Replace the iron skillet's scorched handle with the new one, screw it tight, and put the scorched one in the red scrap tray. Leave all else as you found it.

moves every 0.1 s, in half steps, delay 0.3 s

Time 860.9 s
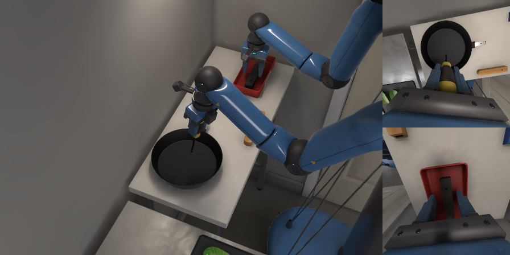C550 R558798572500600500404500528062e617753520 L503763471486599509570503572030e572741428

R501498445500404500500
R501500445500404500500
R501500445500402500500
R503500446499402497500
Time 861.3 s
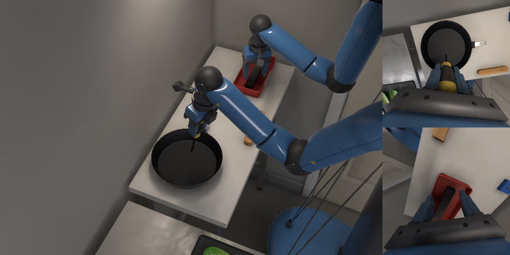C550 R558796561500600500407500463062e621754515 L503763471486599509570503572030e572741428

R503500446499402497500
R501500445500402500500
R502500443499404502500
R502498443498404499500
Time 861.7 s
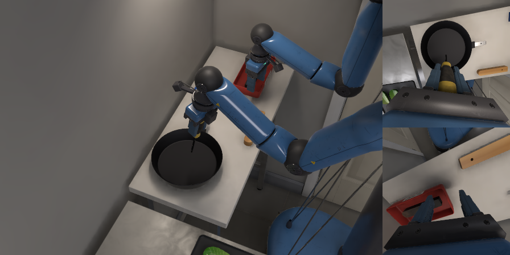C550 R558796549501600500457501410062e626754511 L503763471486599509570503572030e572741428

R503500446498402499500
R501500445500402500500
R501500445500404500500
R502500449500410500500
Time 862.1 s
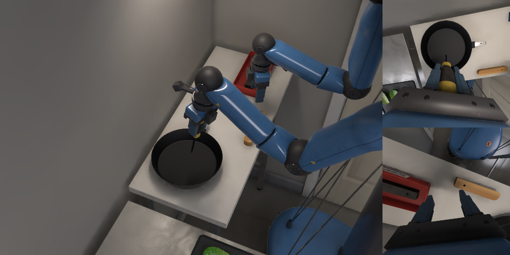C550 R559796537500600500530500404062e631754509 L503763471486599509570503572030e572741428

R501500456497420501500
R502500467498440499500
R501500479500464500500
R502498490500482500500
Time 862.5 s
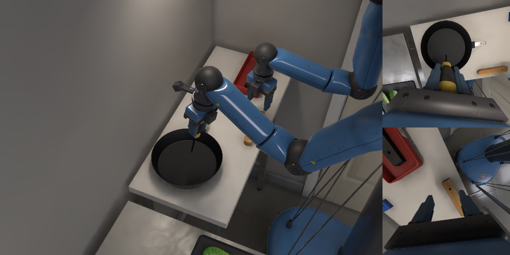C550 R559796526500600500583500445062e635754509 L503763471486599509570503572030e573741428

hold
hold
R500500500
hold
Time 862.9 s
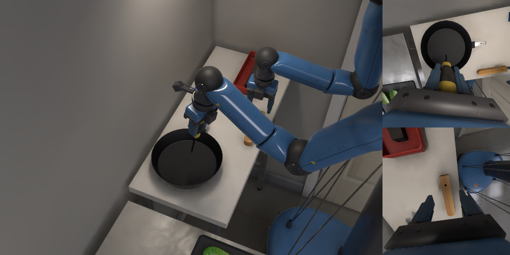C550 R559796523500600500592500461062e636754509 L503763471486599509570503572030e572741428

R500500500
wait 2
R500508500500500500494
R500520500
R501534498
R501544498499502502504
R500548500
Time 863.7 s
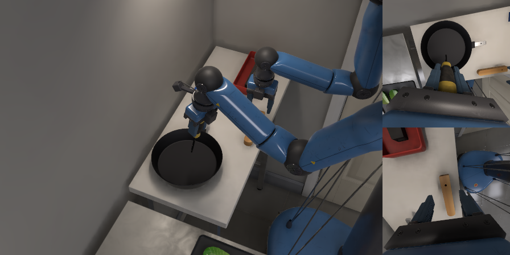C550 R559798523500600500592500460062e636754509 L503763471486599509570503572030e572741428

R502548501
R503542499
R501534498
R500524500
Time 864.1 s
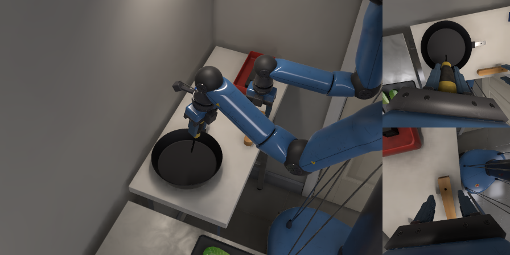C550 R559807523500600500591500460056e638754509 L503763471486599509570503572030e572741428

R500516500
hold
hold
R500498500500500500467
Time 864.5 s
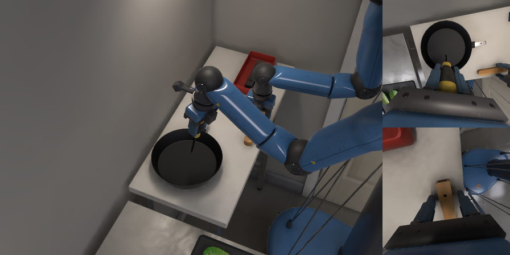C550 R559814523500600500591500460056e638754509 L503763471486599509570503572030e572741428

hold
hold
hold
hold
hold
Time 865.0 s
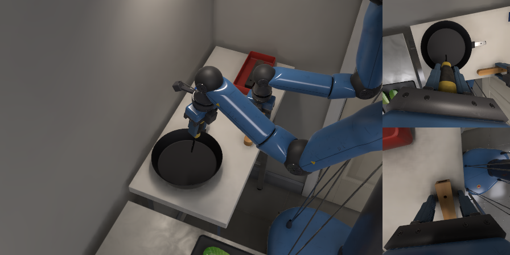C550 R559815523500600500591500460056e638754509 L503763471486599509570503572030e572741428

hold
hold
hold
R500500500500500500490
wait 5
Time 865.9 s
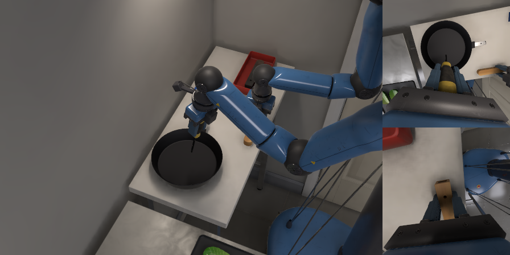C550 R559815523500600500591500460030e638754509 L503763471486599509570503572030e572741428

R502488501
R502474501
R500454500
R498436499500502500500
R494432500498514499500
R487442501498530499500
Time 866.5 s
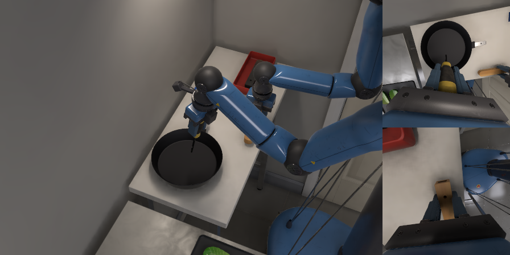C550 R559809523499600500591501460030e638754509 L503763471486599509570503572030e572741428

R476462506501554498500
R467480509501574498500
R460492509500588500500
R459498508499594502500
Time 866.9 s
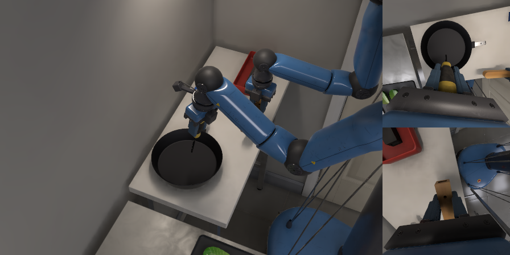C550 R556797523500600500579500439030e633754510 L503763471486599509570503572030e572741428

R459500508499598502500
R458498510500598500500
R456498509500598500500
R457498507499598502500
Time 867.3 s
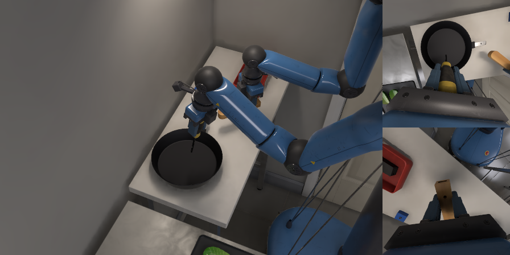C550 R547796525500600500521500402030e624754511 L503763471486599509570503572030e572741428

R459498508499596502500
R458498510500596500500
R458498510500598500500
R458498510499598502500
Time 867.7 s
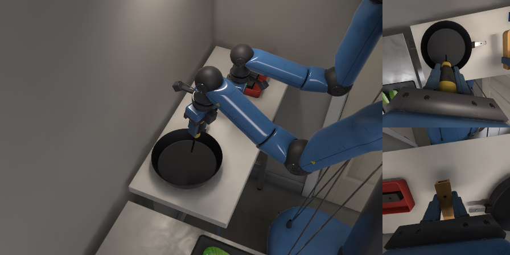C550 R537796527500600500449500414030e615753513 L503763471486599509570503572030e573741428

R457498507499598502500
R459500508500598500500
R460502509500592500500
R463506508502584501500
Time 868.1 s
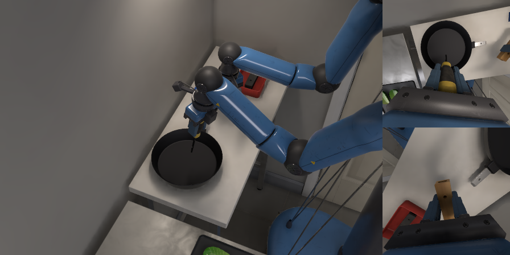C550 R528796530500600500404500472030e605752515 L503763471486599509570503572030e573741428

R473516505502564501500
R484524503499542502500
R493522502499520502500
R497516501
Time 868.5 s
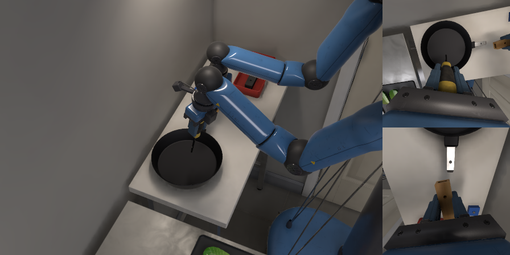C550 R520798531501600500405501532030e598749516 L503763471486599509570503572030e573741428

R500508500
R502502501500500500500
hold
hold
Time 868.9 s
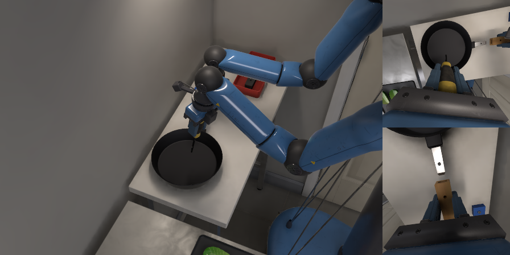C550 R519802531500600500409500541030e597749516 L503763471486599509570503572030e572741428

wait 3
R501504498
R501512498
R501520498
R501524498502500501500
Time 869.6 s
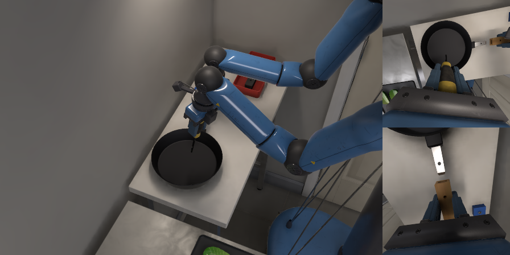C550 R519802532500600500409500541030e597749516 L503763471486599509570503572030e572741428

R498520495
R496512492
R495504490
R495500485
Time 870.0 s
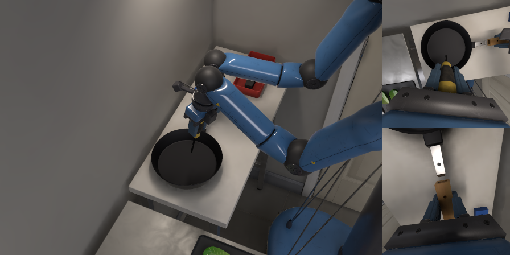C550 R519807531500600500409500541030e597749516 L503763471486599509570503572030e572741428

R492498480
R489498477
R488500470
R485500465
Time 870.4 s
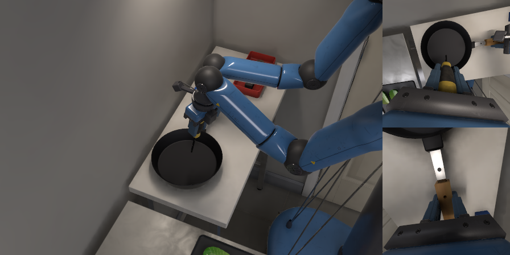C550 R518808528500600501409500541030e597749515 L503763471486599509570503572030e573741428

R487500465
R488500470
R489500477
R493500485
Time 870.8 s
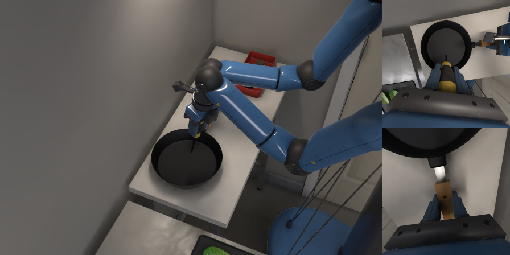C550 R515808522500600501409500541030e594748513 L503763471486599509570503572030e573741428

R497500490
R500500496
hold
R499500497
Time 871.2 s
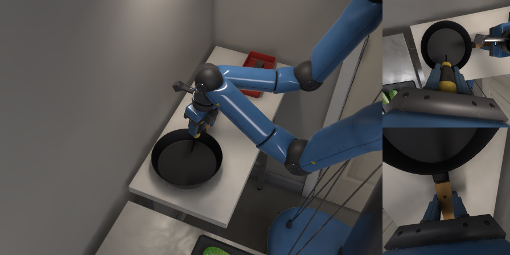C550 R513808517500600501409500541030e593748512 L503763471486599509570503572030e572741428

hold
hold
R501498498
hold
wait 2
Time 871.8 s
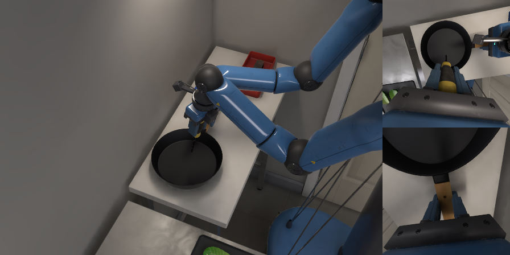C550 R513808517500600501409500541030e593748512 L503763471486599509570503572030e573741428

R499500497500500500520
hold
hold
hold
hold
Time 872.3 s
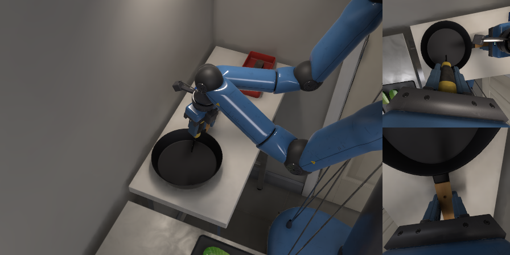C550 R513808517500600501409500541030e592748512 L503763471486599509570503572030e572741428

hold
R501494503
R502484501
R500472500500498500500
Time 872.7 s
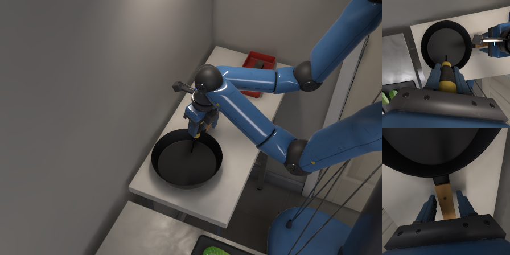C550 R512808517500600501409500541050e592748512 L503763471486599509570503572030e573741428

R500456506500492500500
R496450522500478500480
R493460547500456500500
R491474569500434500500
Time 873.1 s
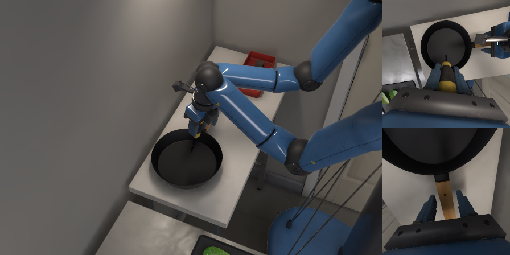C550 R512802517500600501408500538050e592747513 L503763471486599509570503572030e572741428

R488488589500416500500
R488496600501406498500
R488498602501402498500
R487500600502402501500
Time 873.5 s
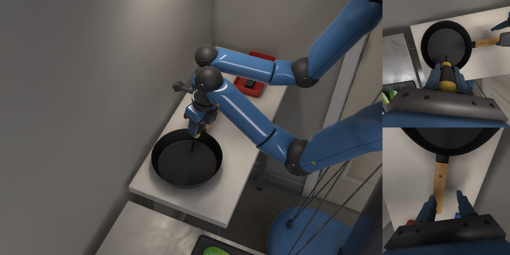C550 R511796532499600500400499492039e589746517 L503763471486599509570503572030e573741428

R488502596502406501500
R490508586502416501500
R491516565500438500500
R495522541500458500500
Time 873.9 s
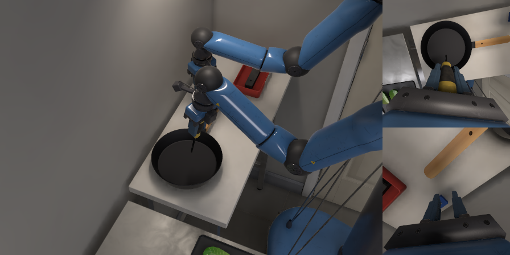C550 R508796554500600500431500427030e583742527 L503763471486599509570503572030e573741428

R499522519502480501500
R500516504502494501500
hold
hold
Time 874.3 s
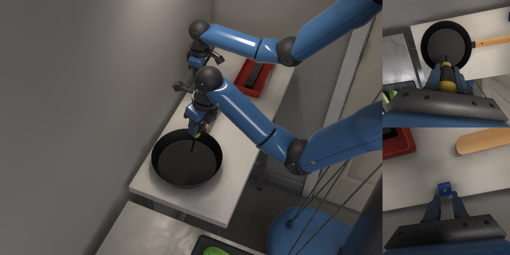C550 R507801564500600500459500409030e580738532 L503763471486599509570503572030e573741428

hold
R500500500
hold
hold
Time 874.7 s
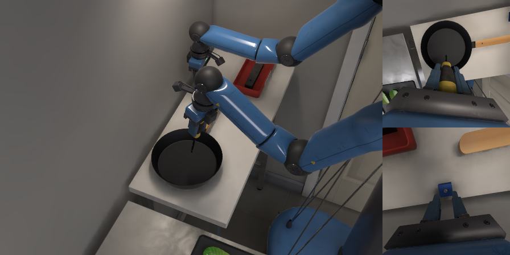C550 R507802564500600500460500409030e580738531 L503763471486599509570503572030e572741428

hold
R502512501500500500492
R502526501
R501536503
R501538503
R502530501
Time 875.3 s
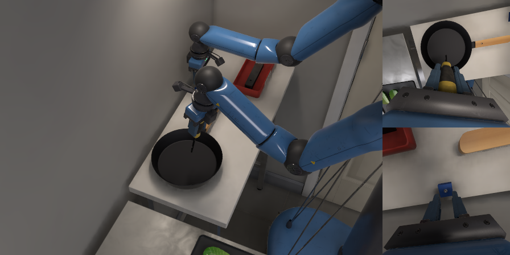C550 R507804564500600500460500409030e579738532 L503763471486599509570503572030e572741428

R500516500
hold
hold
R500498500500500500485
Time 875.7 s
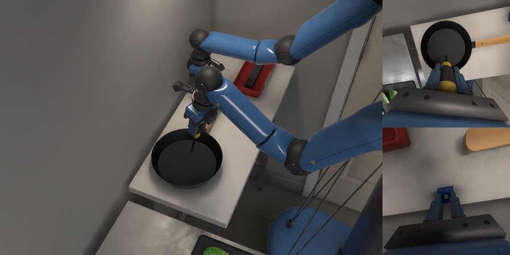C550 R507811564500600500460500409022e578737532 L503763471486599509570503572030e572741428

R500500500
R500500500
hold
hold
hold
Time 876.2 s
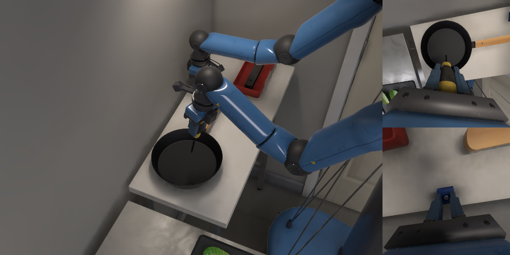C550 R507811564500600500460500409022e578737532 L503763471486599509570503572030e572741428

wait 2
R500492500
R500484500
R500472500
R503462499
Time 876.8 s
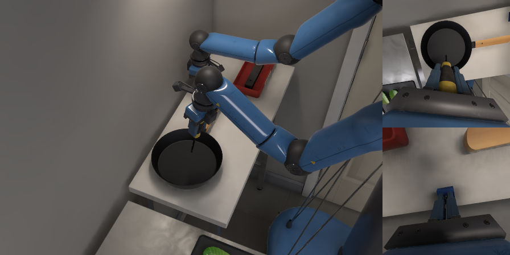C550 R507811564500600500460500409010e578737532 L503763471486599509570503572030e572741428

R503454499
R501452498500498500500
R501454496500492500500
R501458492500484500500
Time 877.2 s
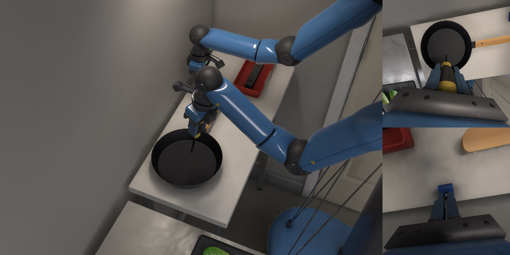C550 R507803564500600500460500409010e580738532 L503763471486599509570503572030e572741428

R501470479498462499500
R504482467498440499500
R505492459500422500500
R505498453500410500500
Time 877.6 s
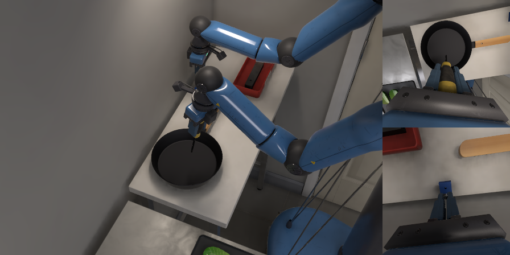C550 R507794562500600500474500403010e580739531 L503763471486599509570503572030e572741428

R506500449500406500500
R506500449500406500500
R508502450500404500500
R505502451500404500500
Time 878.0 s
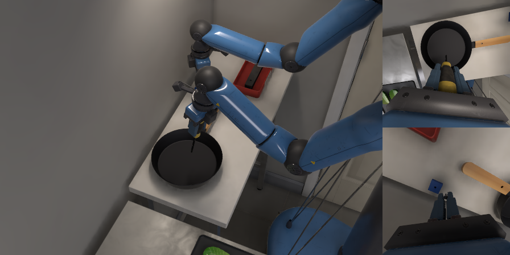C550 R508793552500600499538500408010e583742526 L503763471486599509570503572030e572741428

R505502451500404500500
R505500451500404500500
R506500449500404500500
R506502449500404500500
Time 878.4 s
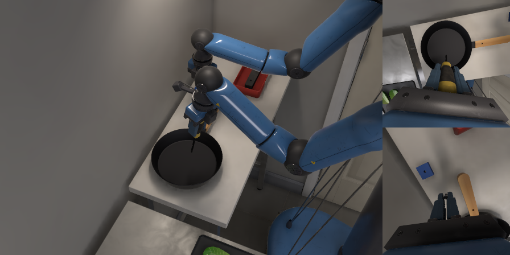C550 R509794541500600500590500457010e586744521 L503763471486599509570503572030e572741428

R506502449500404500500
R506500449498404499500
R506500449498404499500
R505502451500406500500
